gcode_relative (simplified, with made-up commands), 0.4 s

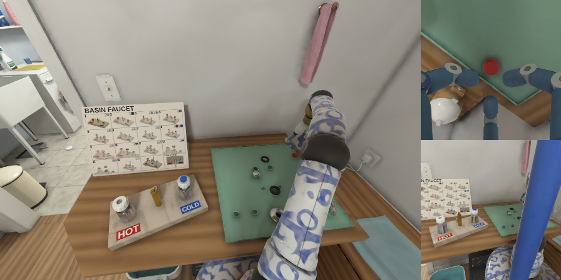R 532 -355 58, 0 0 -100, 98 20 0, 31, tips 0 -24 132, 20 12 133, -20 12 133. Base. Camera 25 139 570, 77 -11 -62, -14 -99 0

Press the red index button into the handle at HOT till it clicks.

G91 G1 X0.0 Y0.3 Z-3.2 A0.0 B0.0 C1.5 S30.8
